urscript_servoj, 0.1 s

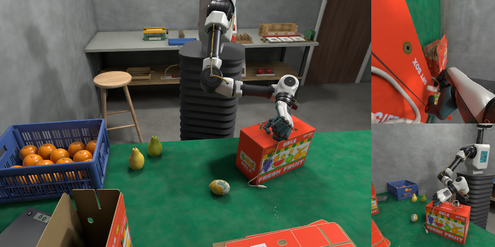R joints -5 46 95 -10 -101 40, 273 -617 206, -60 -39 -69, 55 -84 0, 14, tips 18 26 106, 17 68 108, 6 44 74, -10 40 66, -21 39 59. Torso joints 435. Base. Camera 128 -1456 781, -18 82 -55, 98 21 0
servoj([-0.0952, 0.7978, 1.6630, -0.1724, -1.7607, 0.6935])
rq_move(217)
set_thumb([0.018, 0.026, 0.106])
set_index([0.017, 0.068, 0.108])
set_middle([0.006, 0.044, 0.074])
set_ring([-0.010, 0.040, 0.066])
set_little([-0.021, 0.039, 0.059])
set_torso([0.435])
set_base([0.000, 0.000, 0.0000])

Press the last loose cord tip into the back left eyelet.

servoj([-0.0422, 0.7440, 1.6430, -0.2328, -1.7691, 0.6476])
rq_move(218)
set_index([0.017, 0.067, 0.108])
set_little([-0.021, 0.039, 0.058])
set_base([0.000, 0.000, 0.0001])
